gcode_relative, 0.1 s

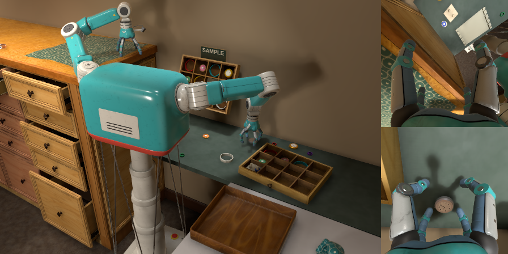R 459 -393 32, 0 1 -100, 75 66 0, 76, tips 0 -45 123, 45 0 123, 0 45 123, -45 0 123. L 386 289 461, 0 0 -100, 0 -100 0, 126, tips 0 73 123, 73 0 123, 0 -73 123, -73 0 123. Base. Camera -1083 -797 1021, 78 38 -50, 43 -90 -2

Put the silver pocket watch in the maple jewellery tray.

T1 G91 G1 X0.9 Y0.0 Z7.2 A0.0 B0.0 C0.0 S77.0
